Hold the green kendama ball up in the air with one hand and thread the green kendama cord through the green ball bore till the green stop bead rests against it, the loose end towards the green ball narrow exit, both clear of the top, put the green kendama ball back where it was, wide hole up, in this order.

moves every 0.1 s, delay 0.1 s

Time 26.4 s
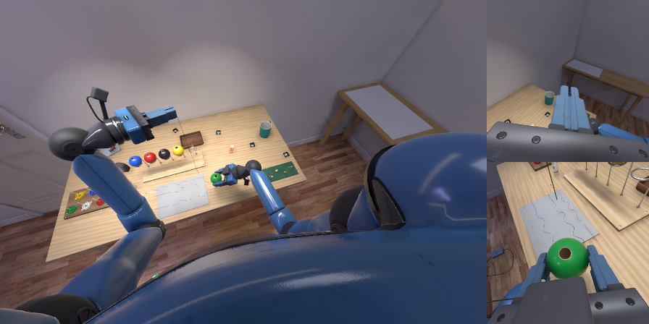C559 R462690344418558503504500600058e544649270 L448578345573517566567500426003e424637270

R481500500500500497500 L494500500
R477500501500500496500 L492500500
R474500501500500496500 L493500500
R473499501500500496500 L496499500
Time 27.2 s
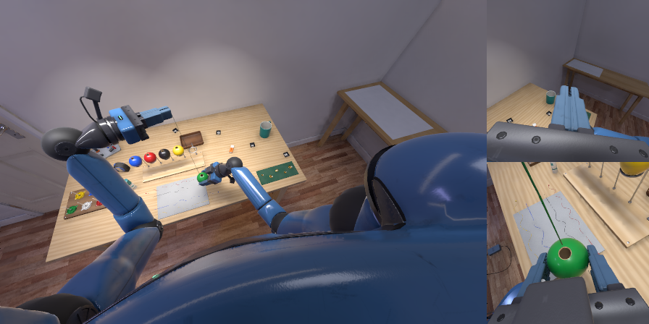C559 R443689345425566503504500600058e535648279 L445578344573517566567500426003e422636270

R500489500
R500488500
R500486500
R500485500
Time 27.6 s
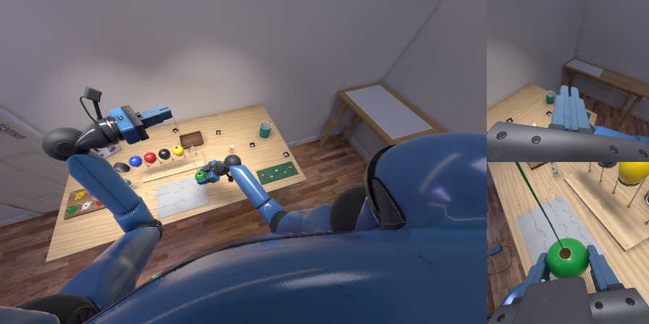C559 R443684345425566503504500600058e535648279 L445578345573517566567500426003e422636270

R500485500
R500485500
R500485499
R500484499
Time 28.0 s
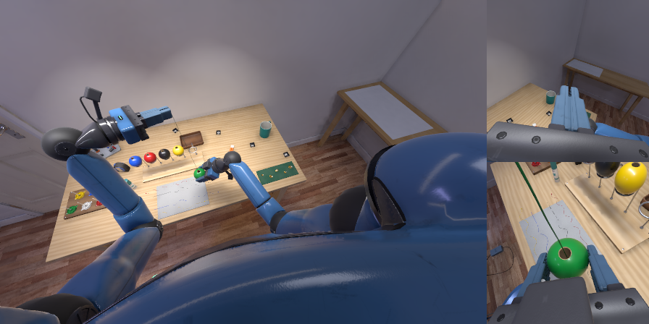C559 R443677345425566503504500600058e535647279 L445578344573517566567500426003e422636270

R500484500
R500485500
R500485500
R500484500
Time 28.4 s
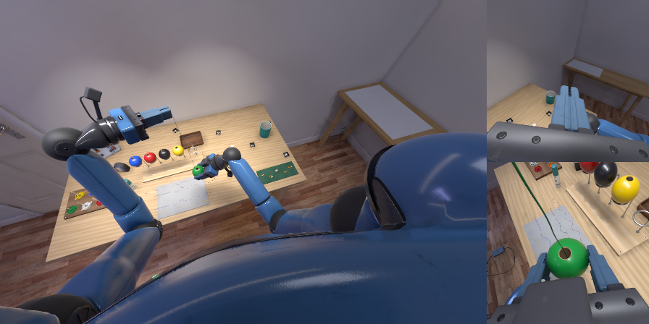C559 R443671345425566503504500600058e534647280 L445578344573517566567500426003e422636270

R500483500
R500483499
R500482500
R500483500
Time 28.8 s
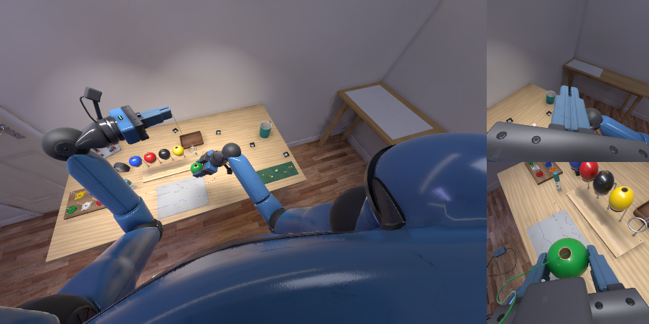C559 R443663344425566503504500600058e533647282 L445578344573517566567500426003e422636270

R500484500
R500486499
R500489500
R500493500
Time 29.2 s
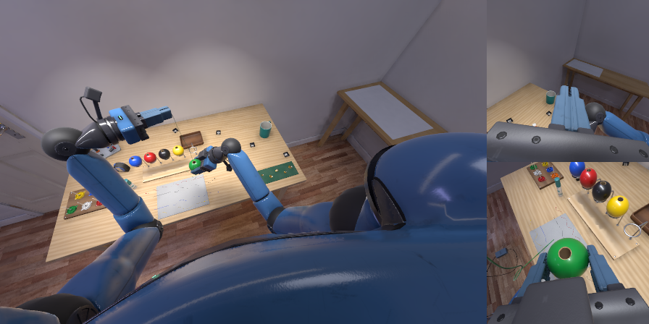C559 R443657344425566503504500600058e532646283 L445578344573517566567500426003e422636270

R500496500
hold
hold
hold
